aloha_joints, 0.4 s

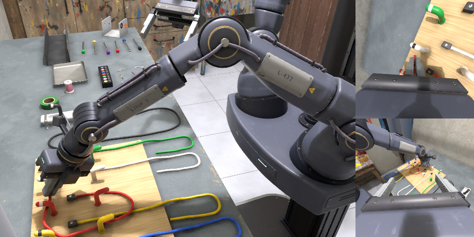R joints 24 -20 -4 132 56 57 67, 353 -204 311, 62 66 -41, 74 -67 3, 110. L joints -38 76 -41 59 32 28 107, 707 -32 45, 52 -14 -84, -84 -27 -48, 5. Torso joints 452. Camera 624 584 639, -30 -76 -58, -93 36 0
[-0.655, 1.330, -0.711, 1.030, 0.552, 0.486, 1.861, 0.05, 0.423, -0.352, -0.063, 2.297, 0.985, 1.002, 1.175, 1.00, 0.452]

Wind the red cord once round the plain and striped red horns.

[-0.691, 1.233, -0.639, 1.215, 0.453, 0.408, 1.595, 0.00, 0.423, -0.355, -0.063, 2.299, 0.985, 1.002, 1.175, 1.00, 0.452]
